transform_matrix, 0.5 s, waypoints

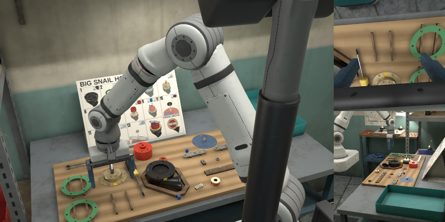R 431 303 997, 0 -1 -100, 0 100 -1, 110. Base. Camera -400 420 1704, 82 -29 -50, -34 -94 -1
matrix: -1.000 0.000 -0.002 0.431 0.000 1.000 -0.008 0.303 0.002 -0.008 -1.000 0.997; gripper: 0.110
base: 0.000 0.000 0.000

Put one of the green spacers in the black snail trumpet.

matrix: -1.000 0.000 0.000 0.443 0.000 1.000 0.000 0.409 0.000 0.000 -1.000 0.930
